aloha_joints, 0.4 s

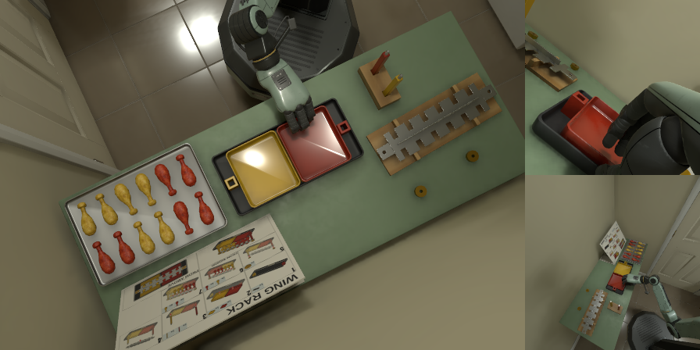R joints 1 -6 123 44 -76 -46, 511 160 886, 25 29 -93, 59 71 38, 22, tips 19 36 149, 27 77 150, 5 78 150, -16 78 145. Torso joints 625. Base. Camera 810 174 2028, -11 -5 -99, -31 95 -1
[0.019, -0.103, 2.147, 0.761, -1.320, -0.800, 0.19, 0.019, 0.036, 0.149, 0.027, 0.077, 0.150, 0.005, 0.078, 0.150, -0.016, 0.078, 0.145, 0.625, 0.000, 0.000, 0.000]

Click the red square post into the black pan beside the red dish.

[0.015, -0.077, 2.199, 0.747, -1.383, -0.748, 0.26, 0.019, 0.031, 0.149, 0.027, 0.081, 0.150, 0.005, 0.080, 0.150, -0.016, 0.081, 0.145, 0.625, 0.000, 0.000, 0.000]
